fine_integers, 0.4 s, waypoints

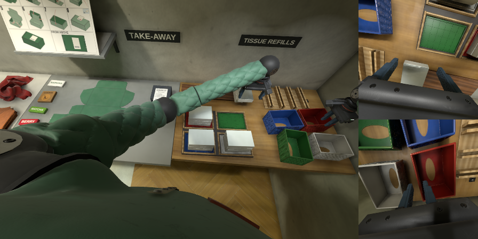R 763 -571 121, 0 0 -100, 94 34 0, 26. L 796 -182 142, 0 1 -100, -23 97 1, 100. Base. Camera 132 13 825, 50 17 -85, 30 -95 -1
76277,-57105,12073,18012,25728,51,2578,79582,-18174,14193,-3671,31174,133,10045,0,0,0

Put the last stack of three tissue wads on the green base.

76281,-57105,12071,18010,25726,54,2578,79610,-18122,11894,-3652,31158,16,6245,-1,3,-2
